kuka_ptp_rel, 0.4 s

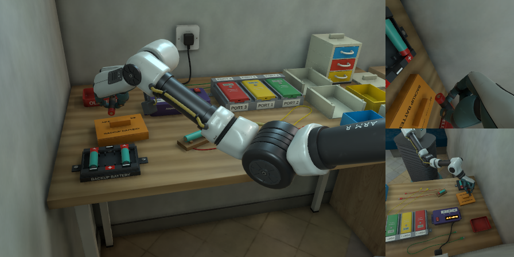R joints 53 23 70 15 -61 -47, 708 -474 95, 33 -54 -77, 90 44 8, 5, tips 17 33 125, 17 60 126, 7 46 63, -10 44 56, -22 42 50. Torso joints 241. Base. Camera 295 198 467, 24 -83 -50, -96 -29 2

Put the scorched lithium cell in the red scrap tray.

PTP_REL {A1 1.05, A2 0.60, A3 -2.72, A4 0.43, A5 2.72, A6 -1.61}
GRIP(0.0)
SET_thumb({thumb_x -1.4, thumb_y -9.7, thumb_z 4.4})
SET_index({index_x -1.6, index_y 8.8, index_z 4.1})
